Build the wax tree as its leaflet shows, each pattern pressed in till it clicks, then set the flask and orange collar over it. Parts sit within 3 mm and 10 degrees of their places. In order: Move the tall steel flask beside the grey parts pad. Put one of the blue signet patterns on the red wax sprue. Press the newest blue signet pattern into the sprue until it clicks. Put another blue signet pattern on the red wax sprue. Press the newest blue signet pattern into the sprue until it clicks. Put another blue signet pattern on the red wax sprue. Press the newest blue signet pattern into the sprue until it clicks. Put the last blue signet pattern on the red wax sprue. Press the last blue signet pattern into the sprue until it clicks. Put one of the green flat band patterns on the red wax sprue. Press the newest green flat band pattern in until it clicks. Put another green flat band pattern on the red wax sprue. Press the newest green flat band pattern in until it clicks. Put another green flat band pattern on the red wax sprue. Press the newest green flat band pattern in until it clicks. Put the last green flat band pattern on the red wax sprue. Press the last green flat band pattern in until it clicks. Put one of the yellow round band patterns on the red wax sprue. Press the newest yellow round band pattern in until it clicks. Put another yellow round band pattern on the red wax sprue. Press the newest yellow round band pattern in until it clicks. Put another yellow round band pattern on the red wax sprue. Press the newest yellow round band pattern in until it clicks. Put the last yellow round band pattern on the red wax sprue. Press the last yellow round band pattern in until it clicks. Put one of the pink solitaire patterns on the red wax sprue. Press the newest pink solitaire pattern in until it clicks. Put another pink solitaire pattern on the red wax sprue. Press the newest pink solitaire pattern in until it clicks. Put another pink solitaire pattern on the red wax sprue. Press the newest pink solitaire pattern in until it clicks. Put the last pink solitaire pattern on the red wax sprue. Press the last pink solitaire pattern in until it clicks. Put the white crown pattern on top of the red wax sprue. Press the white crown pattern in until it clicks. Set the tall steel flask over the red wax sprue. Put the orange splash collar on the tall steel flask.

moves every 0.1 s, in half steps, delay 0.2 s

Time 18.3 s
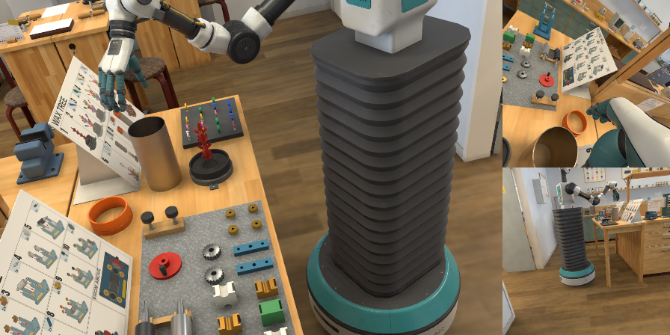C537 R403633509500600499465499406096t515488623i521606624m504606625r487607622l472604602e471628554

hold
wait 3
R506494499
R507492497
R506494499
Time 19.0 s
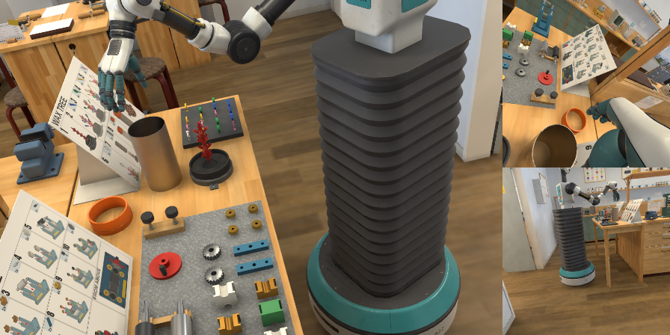C537 R402633509500600500464500407096t515488623i521606624m504606625r487607622l472604602e471628554

hold
hold
R503510499t500511501i500489501m500488500r500488500l500491505
R503526499
R502546501t500514501i500487500m500488500r500489500l501491504
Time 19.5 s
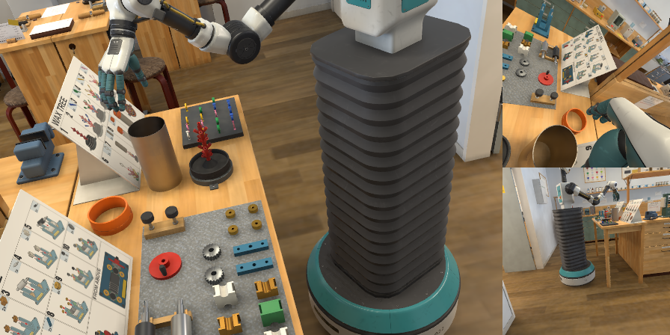C537 R403633509500600500464500407096t515488623i521605624m504606625r487606622l472604602e471628554

R501558503t500504501i500499500m500499500r500495500
R502554501502502501500t500518501i500491501m500495500r500494500l500495502
R506540499t500504500i500497500m500499500
R507522497t501518499i500488500m500494500
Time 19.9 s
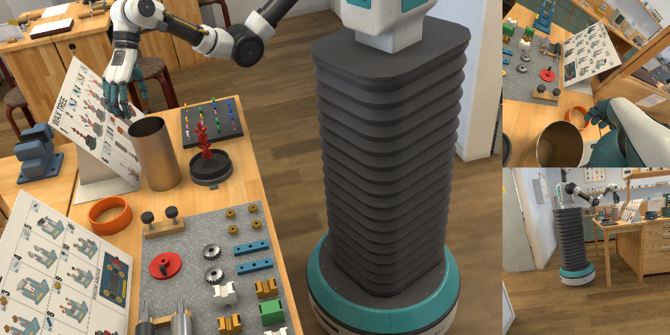C537 R402643509500600500464500407076t515502625i521593626m504594625r488593622l473593607e474633556

Rt500495499i500500499m500497500
Rt500510499i500494500m500494500
R504496500t499491500i500505500m500499500
hold
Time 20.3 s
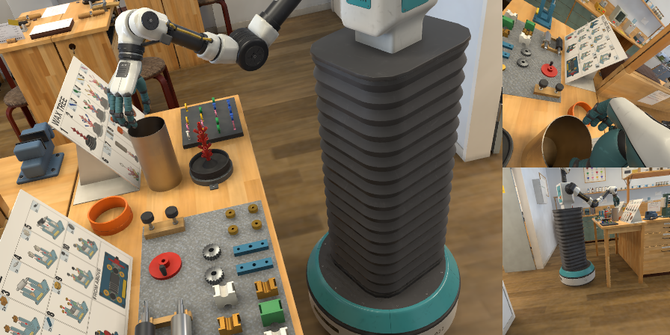C537 R403648509500600500463500407056t516515625i521584626m504589625r488589622l472590609e475635556

Rt500491500
hold
Rt500497500i500502500m500501500
Rt500488499i500513497m500508499r500503500l500501500
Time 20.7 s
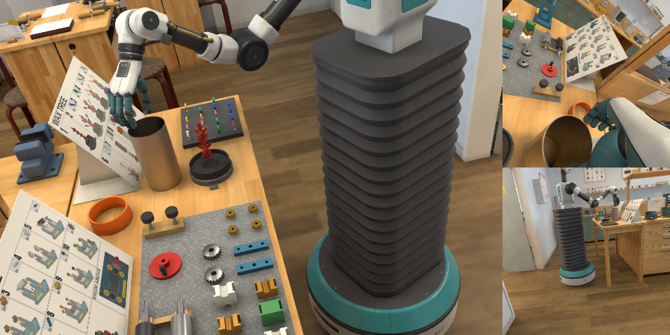C537 R403647509500600500463500407067t515506625i521588626m504588625r488589622l472590609e475635556

Rt498474494i500528490m500517496r500514497l500508497
Rt498466487i500535484m500533488r500525493l499519490
Rt500471484i500524487m500532485r500534486l498526483
Rt500483488i500515490l498523482
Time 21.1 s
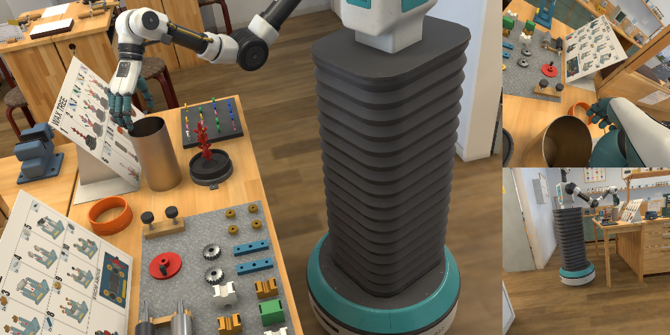C537 R403647509500600501463500407096t513481620i521615617m504607621r488603619l472598605e475635556

Rt502493493m500511493l498517483
Rt501497496r500507495
Rt501499498
R505502496t500507507i500488510m500488510r500488509l502491509
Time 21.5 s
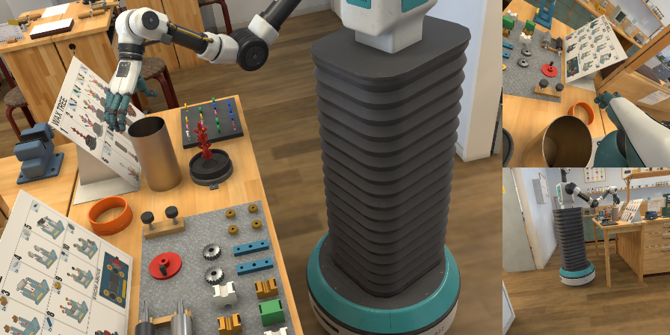C537 R403647509500600500463500407096t515464608i521629607m504629609r487627607l470621589e475635556

R510514492498498499500t500512510m500488510r500487510l502489511
R514528490t500512509i500487510m500488510r500487509l501495505
R514536492t500509505m500494504l500496503
R511536493i500495503m500495503r500497502
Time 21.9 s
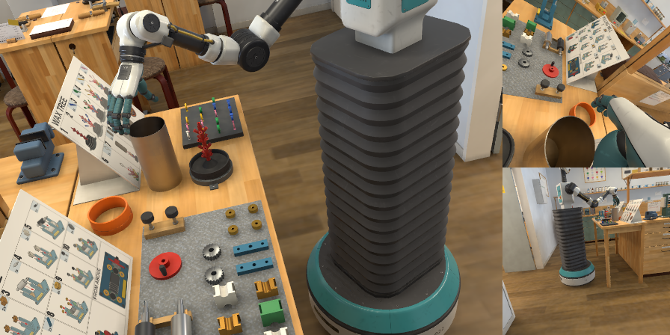C537 R404650508500600500464500407096t515472614i521619616m504620617r487619614l472613596e476636556

R509530496t500504502
R506518499t500500501i500496502
R504512500t500508502i500491503m500494501
R503504499t500497499i500501500m499500500
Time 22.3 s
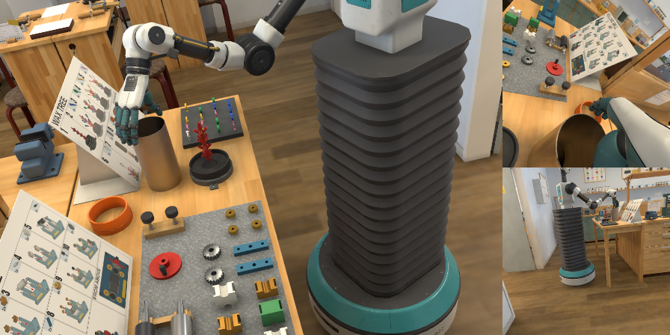C537 R405657507500600500464500407096t515480619i521613620m504614621r488615617l472608600e479639556

Rt500499500i500503499m500501500
Rt500497499
Rt500505503i500495503m500495503r500495503l500493505
Rt500514505i500488505m500488504r500489504l500488507
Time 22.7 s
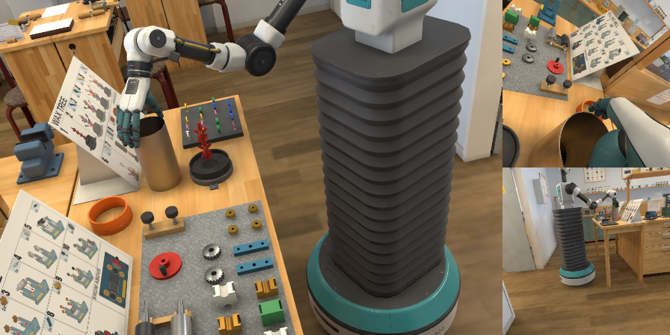C537 R405659507500600500464500407096t515480619i521613620m504613621r488614617l472608600e480640556

Rt500514505i500486504m500488503r500488504
Rt500510502i500489502m500489501r500490502
Rt500499500i500498501m500500501r500492501l499500500
Rt500515503i500492503m500497501l500501500
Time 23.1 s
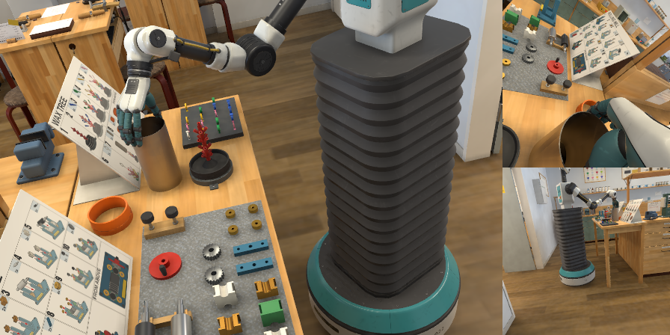C537 R405659507500600500464500407096t515488623i521601625m504602625r488603621l472596606e480640556

Rt501533504i499482503m500492501
Rt502547502i499474503m500488500
Rm500488500r500494500
Rt501547501i499472500m501483499l500496502
Rr500493501
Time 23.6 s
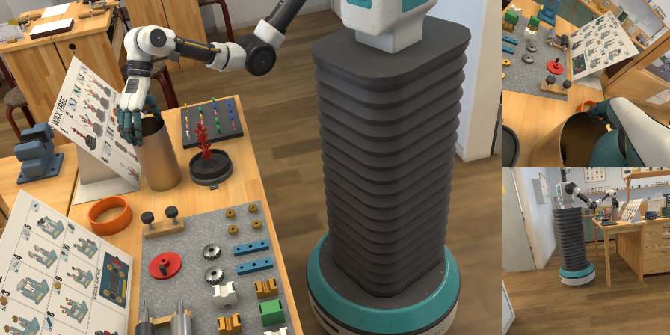C537 R405658507500600500464500407094t515491624i521600625m504601626r487598622l472597606e480640556

R501496498l500497501
R501492498
R503480499
R504470498
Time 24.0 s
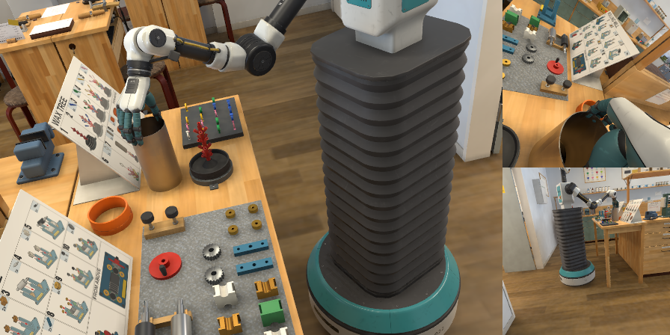C537 R405658507500600500464500407094t516491624i522599625m504600626r487596622l472593608e480640556

R504468490
R505476480
R506482464
R505486449t499546501r502495500
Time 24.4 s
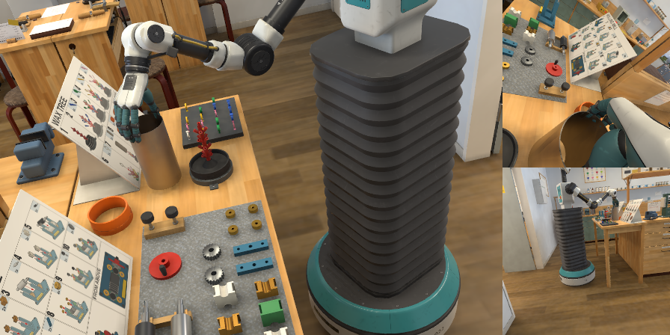C537 R405655506501600500464500407094t516491624i522599625m504601625r487596622l472593608e479639555

R506490438
R506492433
R506490429
R505490430
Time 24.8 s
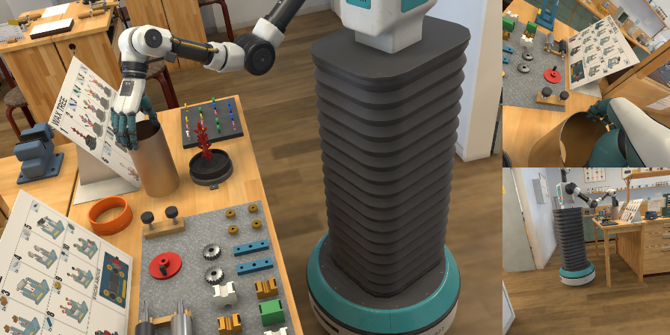C537 R406654495501600500464500407094t515491624i522599625m504601625r487597622l472593608e480635548

R508492434
R507492443
R505492458
R504492474
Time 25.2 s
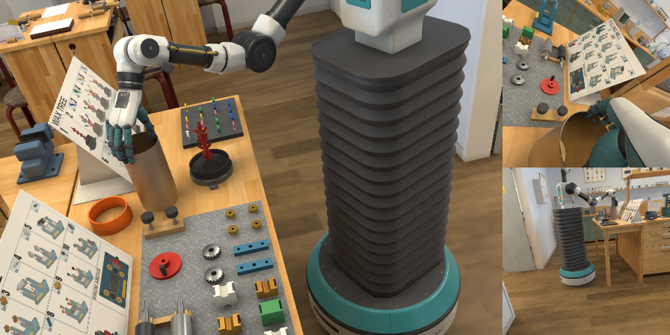C537 R406654481501600500464500407094t515491624i522599625m504601625r487597622l472593608e481629538

R505500489
R503510495
R503512499
R504508500
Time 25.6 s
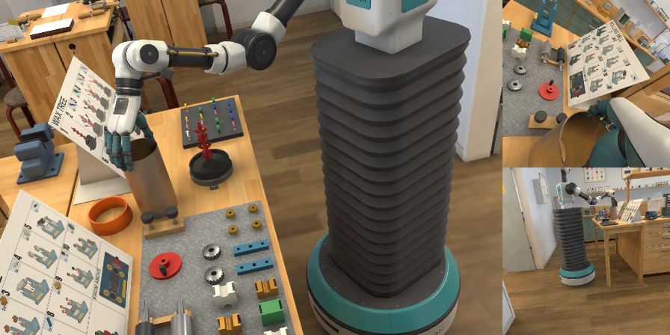C537 R406656476501600500464500407094t515491624i522599625m504601625r487597622l472593608e481626535

R504504500t500545501i498472501r502493500
R504500498
R503498499
hold
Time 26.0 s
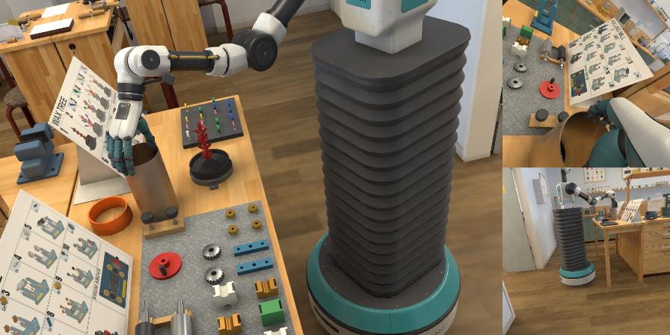C537 R406658476500600500464500407094t515491624i522599625m504601625r488596622l472593608e482627535

hold
R504498500
R504504500t499534503i498479502m500487500r501494501
Rt500511502i499493501m500496500r500498500
Rt500499499i500501500m500501500r500501500l500501500
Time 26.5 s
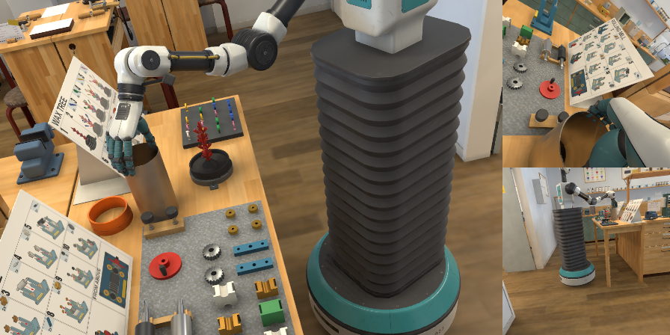C537 R406658476500600500464500407094t515491624i522599625m504601625r488596621l472593608e482627535

Rt500497498i500503500m500503500r500503500
Rt499494497i500505500m500505500r500504500l500504498
Rt499489494i499514494m500513495r500517496l500511494
Rt500491496i499513494m500510496r500515496l501514492
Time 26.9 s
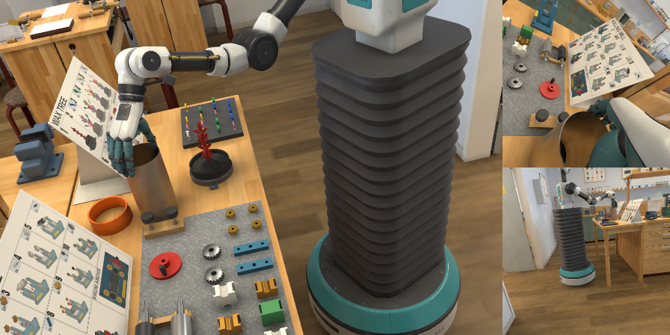C537 R406659476500600500464500407096t516489623i522602624m504603625r487598621l472594607e482627535

Rt500497499i499509495m500506497l500513492
R503494499t502501501i500501499
R501486498t502501501i500497501
R497476501t499500500l499503498
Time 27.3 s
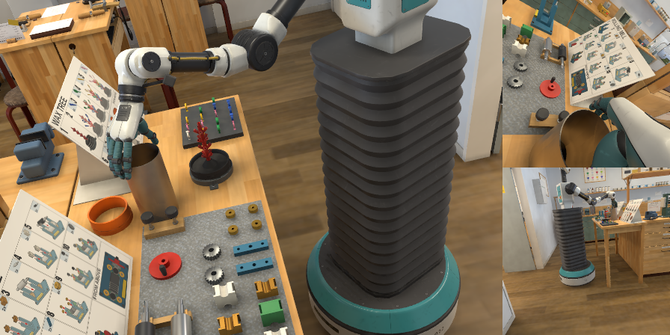C537 R406659476500600500464500407096t515480619i521617618m504614621r487614618l473606601e482627535

R496460502i500498501
R492444505
R488426504l499504497
R487418506
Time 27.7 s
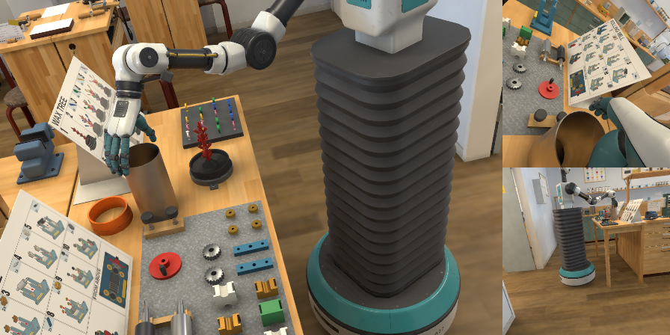C537 R405654477500600500464500407096t515481619i521614620m504614621r487614618l473607600e480624534

R487418506
R489430507l499504497
R495454504
hold
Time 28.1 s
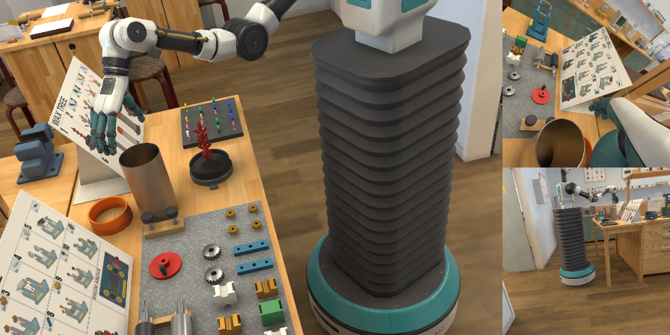C537 R402640478500600500464500407096t515481619i521613620m504614621r487614618l473608600e476617534

hold
hold
Rm500499500
R503496499t500502501i498498501m500485501r500492502l499501499
Rt500504503i496495503m500454491r500459499l501480509
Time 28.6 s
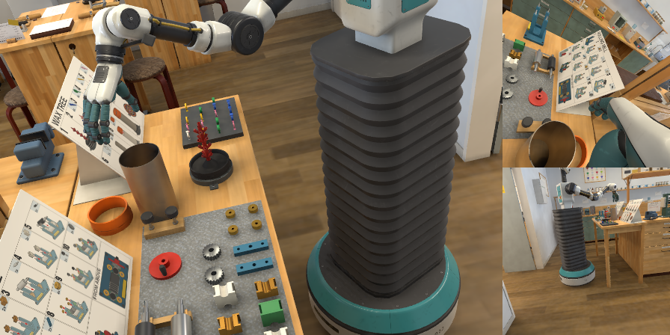C537 R401635478500600500464500407096t515481619i521613620m504614621r487614618l472610598e474614534

Rt500506504i495493504m502436465r502432475l505446502
Rt500506503i496494503m502452457r502441454l507432475
Rm502478464r503470453l505454455
Rl503484461
